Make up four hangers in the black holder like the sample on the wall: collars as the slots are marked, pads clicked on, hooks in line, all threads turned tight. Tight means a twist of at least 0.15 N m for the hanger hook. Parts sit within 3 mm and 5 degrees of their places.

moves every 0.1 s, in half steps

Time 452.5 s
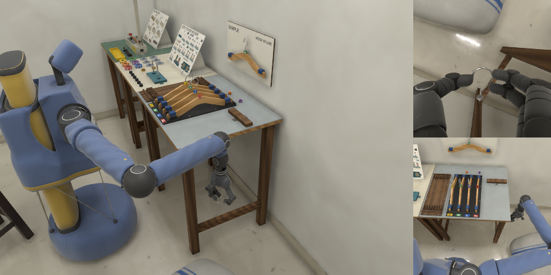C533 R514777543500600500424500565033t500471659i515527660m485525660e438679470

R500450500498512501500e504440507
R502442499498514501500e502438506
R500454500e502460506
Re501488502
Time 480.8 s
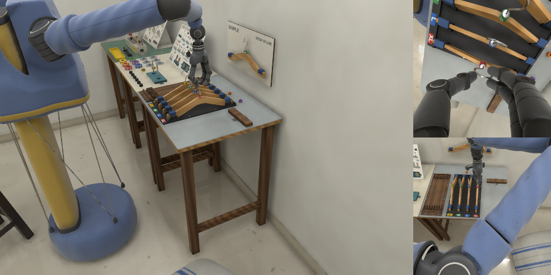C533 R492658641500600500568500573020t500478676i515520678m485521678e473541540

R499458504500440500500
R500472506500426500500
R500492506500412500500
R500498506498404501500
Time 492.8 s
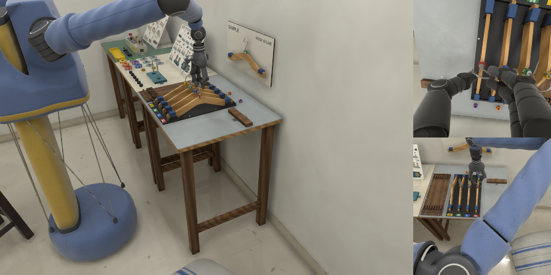C533 R492661643500600500459500591020t500478676i515521678m485521678e473538543

R496496495500598500500e504522486
R496496493500598500500i500499500
R496496495499598498500e503518491
R496498493499600498500t500499501i500499501
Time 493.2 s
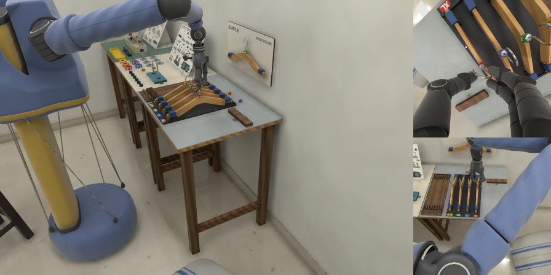C533 R492661642500600500530500595019t500479676i515521678m485521678e474542541

R492498496500596500500
R492498496500594500500e503520489
R496492499500546500500e494478502
R499484503500482500500e491456509
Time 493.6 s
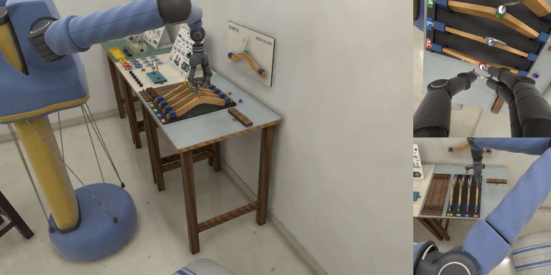C533 R492661641500600500578500563020t500478677i515520678m485521678e474543540

R499468504500446500500e490460508
R501456504500444500500e490468501
R499462503500462500500
hold
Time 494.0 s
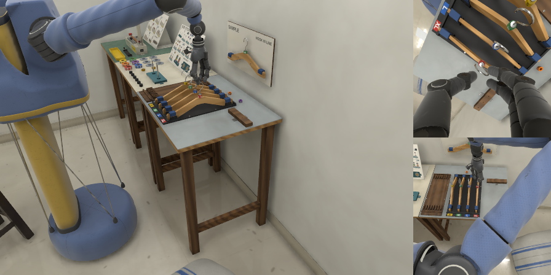C533 R492654642500600500551500586020t500478677i515520678m485521678e472535541

R498496501
hold
R496498501500498500500
R497498503500470500500
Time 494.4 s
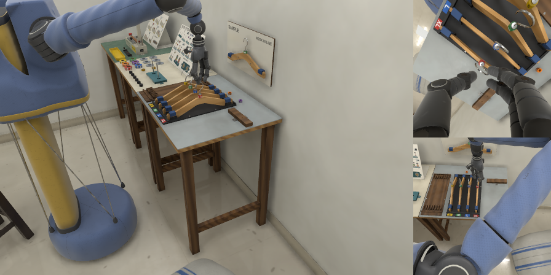C533 R492654641500600500550500587020t500478677i515520678m485521678e472535541

R497496505500434500500e499492509
R498496507500410500500
R496496508500404500500e496482512
R496496508500402500500
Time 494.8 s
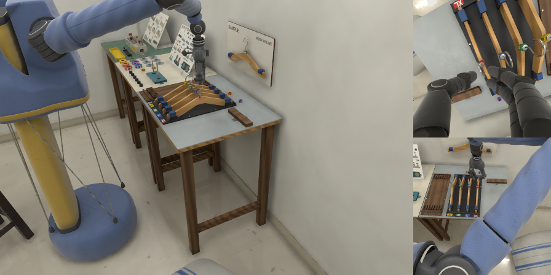C533 R492654643500600500493500600020t500478677i515520678m485521678e471531543

R496498508500400500500e496482514
R494498506500400500500
R493496504500398500500e495482510
R491496505500400500500e494480513
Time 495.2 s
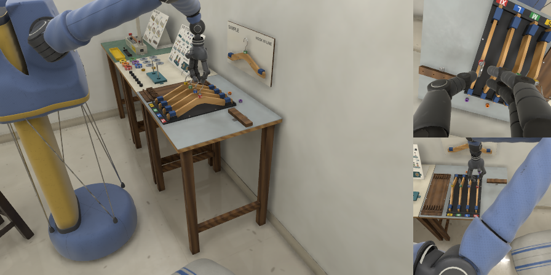C533 R492654644500600500427500568020t500478677i515520678m485521678e470527545

R491496505500400500500e494480515
R491496505500402500500e494482513
R490498501500402500500e494484508
R489498499500400500500e492482509
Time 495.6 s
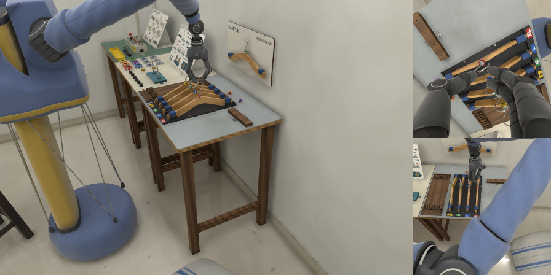C533 R490654645500600500400500500020t500478677i515520678m485521678e468522548

R491496497500400500500e492480509
R491500499500404500500e497494503
R492508501500416500500e515536487
R492520501500436500500e527568478
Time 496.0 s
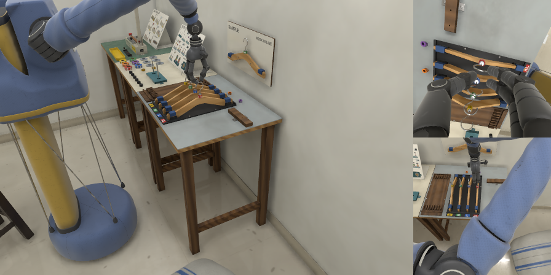C533 R489654644500600500423500436020t500478677i515520678m485521678e468521548

R496530499500466500500e523558488
R498532501500502500500e515536499
R499520504500548500500e511528501
R501506504500584500500e509528497
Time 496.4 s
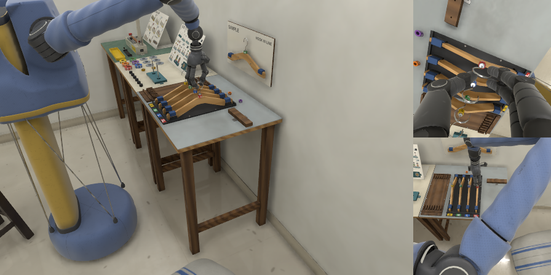C533 R489661644500600500423500436020t500478677i515520678m485521678e471530547

R503498503499598498500
R503500503499598498500
R505498503500596500500e508526493
R504498501500594500500
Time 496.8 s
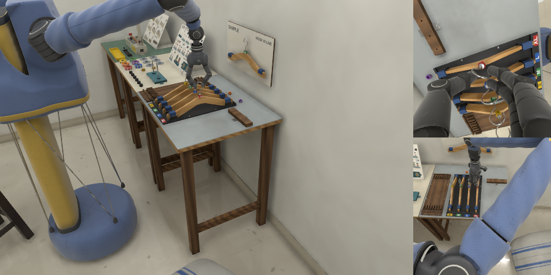C533 R490661644500600500400500503020t500478677i515520678m485521678e473535546

R502498499499592498500i500501499e503508495
R503498497499596498500e501506497
R503496497499598498500
R501498497500598500500t500501499e505524490
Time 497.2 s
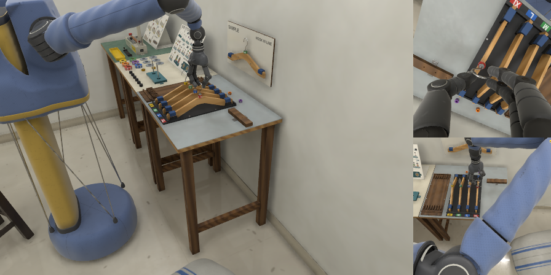C533 R492661644500600500426500568021t500478677i515521678m485521678e473537545

R501498496500598500500
R499496496500598500500e504522488
R498496494499598498500i500499501
R496496495499598498500e504522486
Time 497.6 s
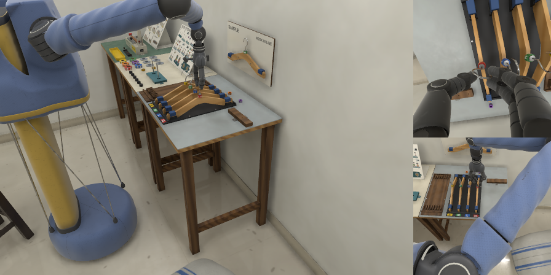C533 R492661643500600500490500599020t500479676i515521678m485521678e474541542

R496498493499600498500
R494498494500598500500e503520489
R494498496500598500500e503518489
R492498496500596500500t500499501
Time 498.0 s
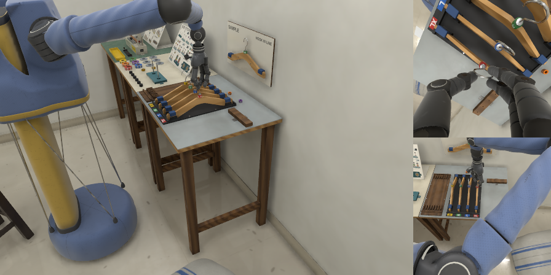C533 R492661641500600500559500581019t500479676i515521679m485521678e474545540

R493494498500558500500i500500499e497494499
R498486501500494500500e491460509
R501470504499452498500e489452510
R499456504500442500500
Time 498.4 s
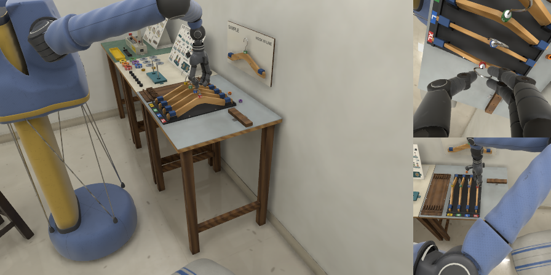C533 R492659641500600500566500575020t500478677i515520678m485521678e473539541

R499460504500436500500
R502478506500422500500e495482504
R501494508500408500500e496482514
R499498509498402501500e498484513
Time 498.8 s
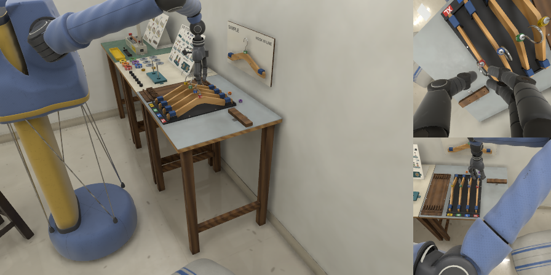C533 R492654642500600500515500599020t500478677i515520678m485521678e471533542

R496498508498400501500e498484513
R494496508500404500500
R494496506500408500500
R493496504500410500500
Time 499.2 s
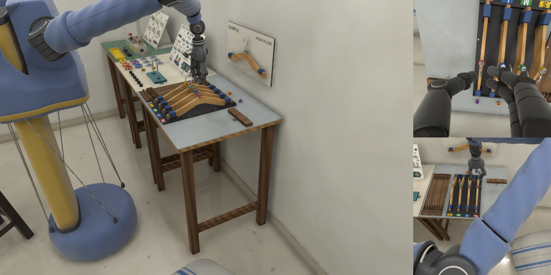C533 R492654644500600500446500584020t500478677i515521678m485521678e471530544

R493498504500408500500
R493498504500404500500
R491496505500400500500
R491496503500398500500e494482513
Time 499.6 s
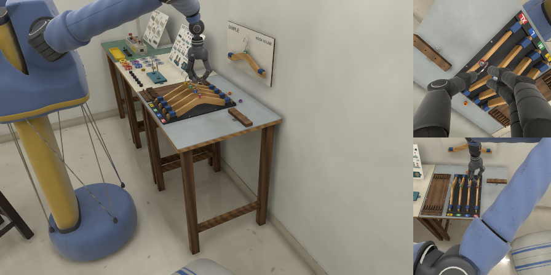C533 R491654644500600500404500528020t500478677i515521678m485521678e470528545

R490496501498400501500e493478511
R489496499499402503500e492480509
R489498499501400502500e493484504
R491506499500408500500e506514492
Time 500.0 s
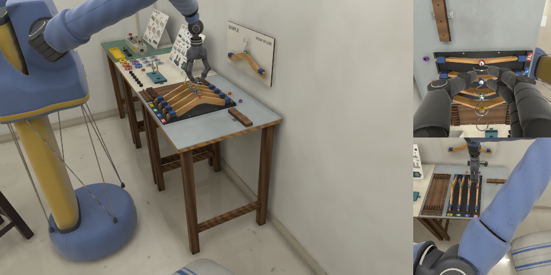C533 R489654644500600500411500455020t500478677i515521678m485521678e468522548

R493512498500424500500e513532487
R495526497500452500500e511530496
R496534499500482500500
R497526503500526500500
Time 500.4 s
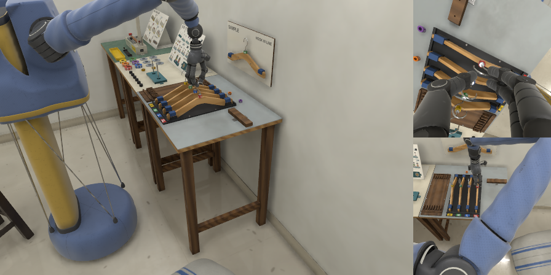C533 R489659644500600500433500425020t500478677i515521678m485521678e470527547

R502512506499570498500
R504502505499596498500e511528494
R503498503501600497500i500500501
R505498503502600499500e507524489
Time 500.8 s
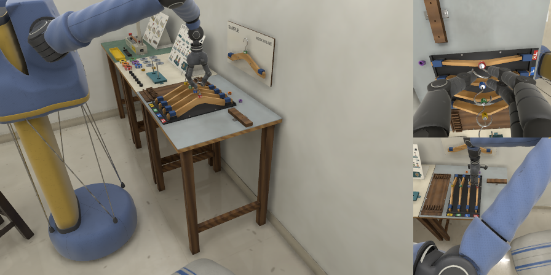C533 R490661644500600500403500478020t500478677i515521678m485521678e472533546

R504498501500602500500
R504498499500600500500e506524494
R504500499499596498500e502508499
R503498497499592498500t500500499
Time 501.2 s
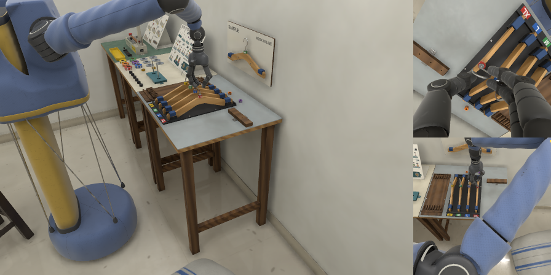C533 R491661644500600500413500550020t500478677i515521678m485521678e473536545

R501496497500590500500e504516492
R501498496500596500500
R501498496500600500500t500501500
R498498494499598498500e504524488
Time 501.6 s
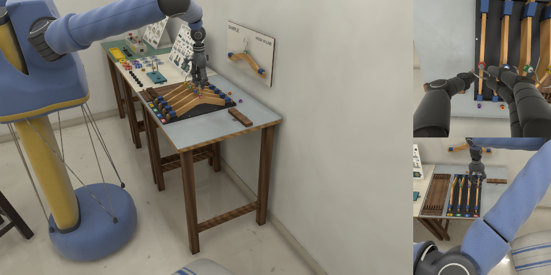C533 R492661643500600500466500594020t500478676i515521679m485521678e474540543

R498496494499596498500
R494496496500598500500e503520491
R494498494500596500500
R494496496499590498500e502512493
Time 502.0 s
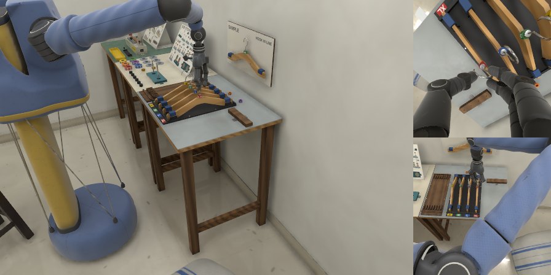C533 R492661642500600500537500593019t500479676i515521679m485521678e474544540

R495498497500568500500i500500499e497494499
R496498499500544500500t500499501e495478504
R496496499500532500500
R496496499500532500500i500499500
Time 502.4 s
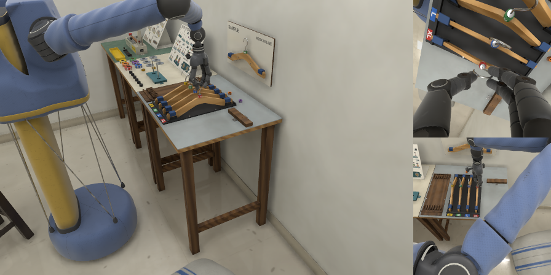C533 R492661641500600500570500572020t500478677i515521678m485521678e474541541

R496498499500534500500t500499500
R496498499499530498500
R496496499499518498500
R496496501
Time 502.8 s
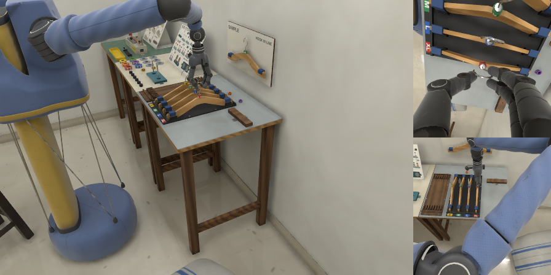C533 R491661641500600500582500557020t500478677i515521678m485521678e474542540

hold
hold
Rt500494500i500504500m500505500
Rt500484500i500514500m500513500
Rt500477499i500522499m500517500
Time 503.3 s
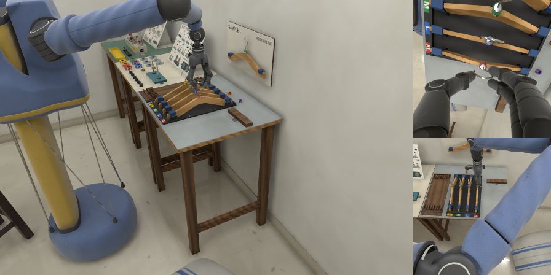C533 R491661641500600500583500556032t500471677i515525678m485526678e474542540

Rt500484499i500517499
Rt500496500i500507500
Ri500500501
Rt500503501
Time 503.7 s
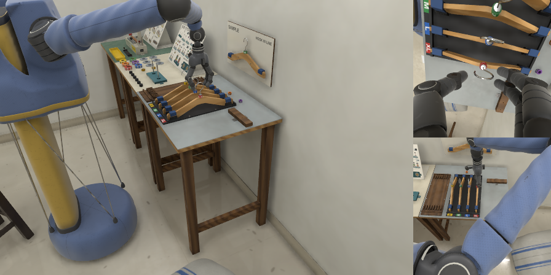C533 R491661641500600500583500556059t500458676i515540678m485538678e474542540

Rt500502500i500498500
R496492501
R496472501e494484496
R498448501e489470493
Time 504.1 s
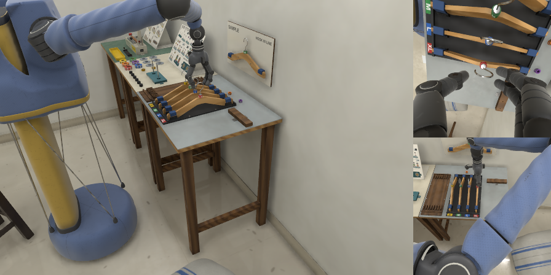C533 R491658641500600500583500556056t500460677i515539678m485539678e473541540

R499420498e485464488
R501408489e482462479
R508416460e477470455
R514436430e469472432
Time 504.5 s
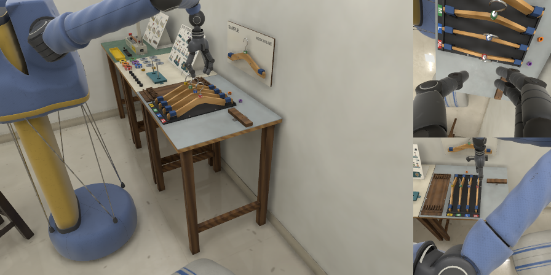C533 R493641635500600500583500556056t500460677i515539678m485539678e469532534

R519458407e457456428
R523470398e449446429
R522476396e452466425
R523478399e461498422
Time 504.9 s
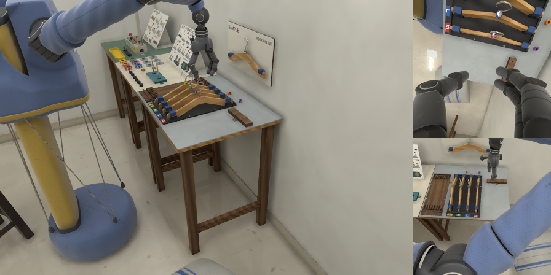C533 R498635613500600501583500556056t500460677i515539678m485539678e458523517

R523480404e467512427
R521482411e470514434
R515482432e478512453
R508488453e485510467
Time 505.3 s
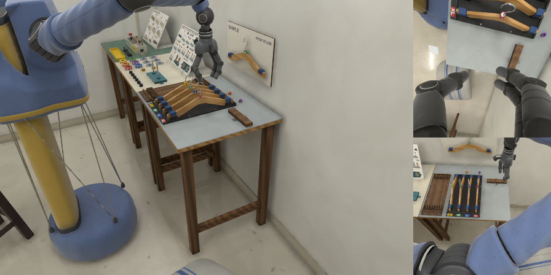C533 R502632595500600501583499556056t500460677i515539678m485539678e451526503

R503492478e493504485
hold
hold
hold
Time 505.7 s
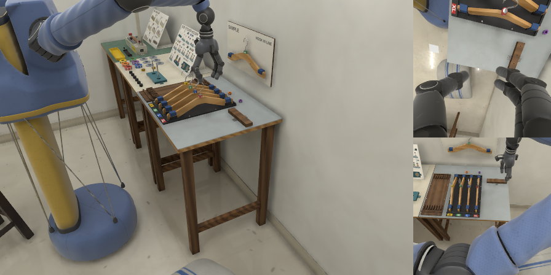C533 R503631594500600500583500556056t500460677i515539678m485539678e450526501

hold
hold
hold
hold
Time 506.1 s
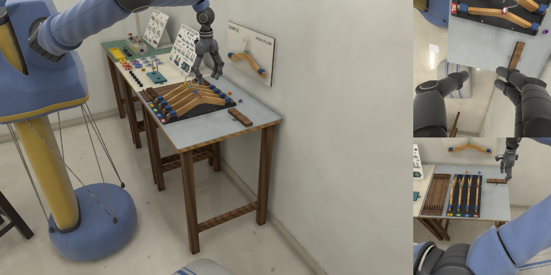C533 R503631593500600500583500556056t500460677i515539678m485539678e450526501

hold
hold
hold
hold
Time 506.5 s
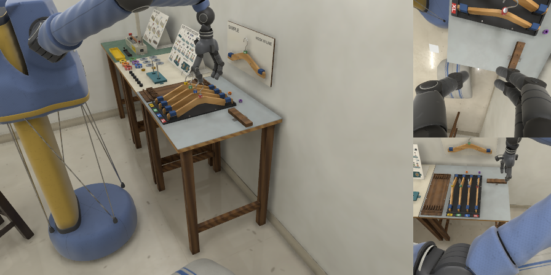C533 R503631593500600500583500556056t500460677i515539678m485539678e450526501

done
